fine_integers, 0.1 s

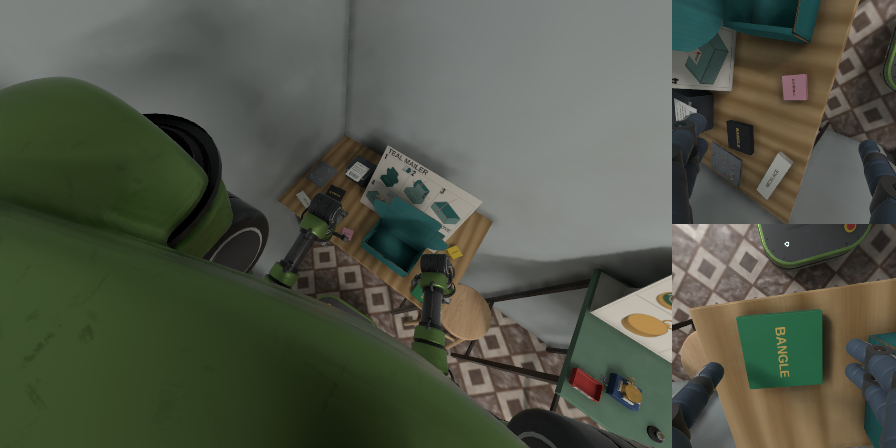R 387 -207 55, 0 0 -100, 16 99 0, 106, tips 0 -62 146, 12 61 147, -12 61 147. L 369 221 184, 48 0 -88, -88 0 -48, 126, tips 0 75 145, 12 -74 147, -12 -74 147. Base. Camera 83 32 974, 35 22 -91, 53 -85 0
38725,-20730,5501,2458,31302,-13,10598,0,-6195,14578,1151,6113,14672,-1152,6113,14672,36897,22090,18431,-19423,19419,-4961,12610,0,7519,14543,1152,-7410,14652,-1152,-7410,14652,0,0,0

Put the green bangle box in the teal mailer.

38718,-20762,5026,2458,31292,4,10573,0,-6219,14573,1151,6068,14656,-1152,6068,14656,36903,22082,18432,-19416,19412,-4970,12610,0,7519,14542,1151,-7410,14652,-1151,-7410,14652,-7,-2,2
